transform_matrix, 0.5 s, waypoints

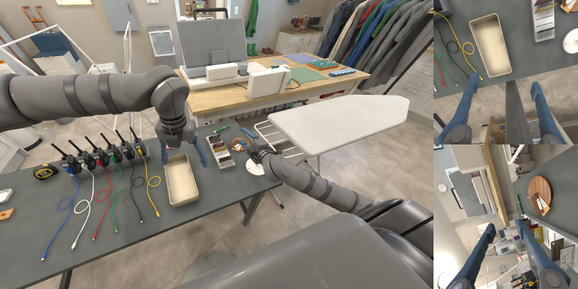R 544 -320 146, 97 2 -23, -23 9 -97, 50. L 415 -22 232, 0 0 -100, -39 -92 0, 124. Camera 96 -27 628, 65 -23 -72, -33 -94 0
right matrix: -0.004 -0.226 0.974 0.544 -0.996 0.085 0.016 -0.320 -0.087 -0.970 -0.226 0.146; gripper: 0.050
left matrix: 0.923 -0.386 0.000 0.415 -0.386 -0.923 -0.001 -0.022 0.000 0.001 -1.000 0.232; gripper: 0.124

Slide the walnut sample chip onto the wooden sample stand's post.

done
